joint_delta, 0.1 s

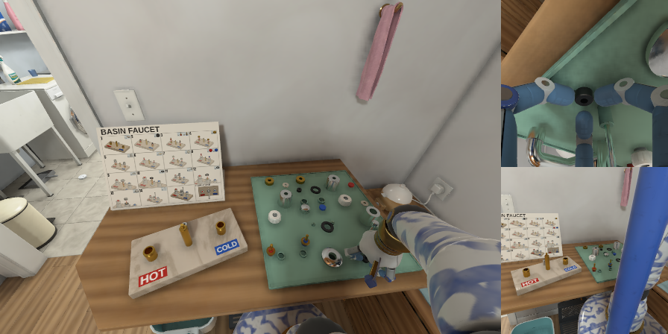R joints 19 -18 -30 142 -10 40 -56, 239 -228 21, 19 -16 -97, 96 26 14, 22, tips 0 -19 133, 16 10 132, -17 9 133. Torso joints 374. Base. Camera 25 139 570, 77 -11 -62, -14 -99 0

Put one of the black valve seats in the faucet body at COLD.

R498508496503503487497500t500500500i499499500m500500500 B500500500
